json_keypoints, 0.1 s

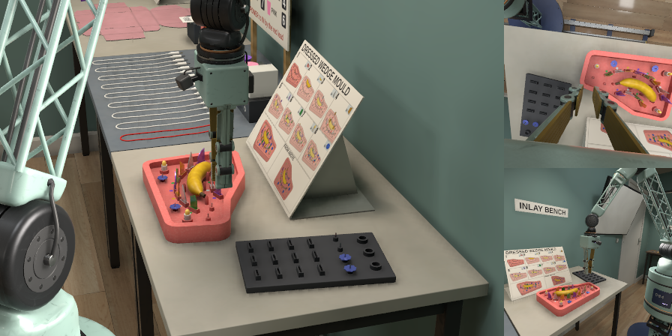R 508 -409 938, 2 1 -100, 100 -3 2, 26. Base. Camera -959 -50 1653, 87 -25 -42, -28 -96 0
{"arm": {"points": [506.5, -409.6, 1058.2, 485.3, -408.3, 937.9, 531.6, -409.5, 938.6]}, "base": [0.0, 0.0, 0.000]}

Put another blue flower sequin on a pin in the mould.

{"arm": {"points": [469.9, -446.1, 1058.1, 446.7, -445.5, 938.1, 493.0, -447.1, 938.1]}, "base": [-0.1, 0.0, 0.000]}
